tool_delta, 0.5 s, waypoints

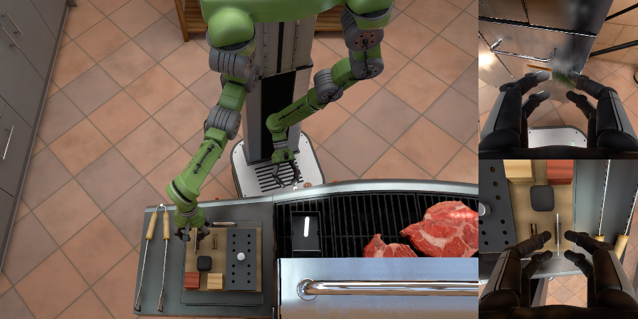R -204 1319 366, -1 98 -20, -100 -1 1, 19, tips 18 -18 147, 18 18 146, -18 18 146, -18 -18 146. L 131 1650 667, 17 50 -85, -98 0 -19, 28, tips 18 22 147, 18 -22 147, -18 -22 147, -18 22 147. Base. Camera 2318, -4 90 43, 100 4 0

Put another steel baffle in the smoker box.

R509499530501486501492t500505499i500495499m500494499r500507499 L500500500500500500501t500500500i500500500m500500500r500500500 B500500500
